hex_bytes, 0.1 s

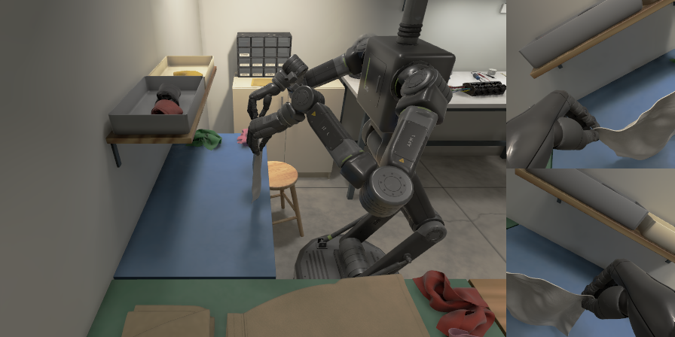R 15 476 1051, -14 97 -22, -99 -15 1, 0, tips 15 41 125, 22 52 126, 4 51 126, -13 47 122, -28 49 109. L 15 476 852, -14 97 22, 99 14 0, 0, tips 13 -40 126, 21 -51 126, 4 -50 126, -13 -47 121, -28 -49 109. Base. Camera 1538, 0 55 84, 100 0 0

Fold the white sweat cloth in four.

800800800800800800FFF800800800800800800800800800800800800800800800800800800800800800FFF800800800800800800800800800800800800800800800800800800
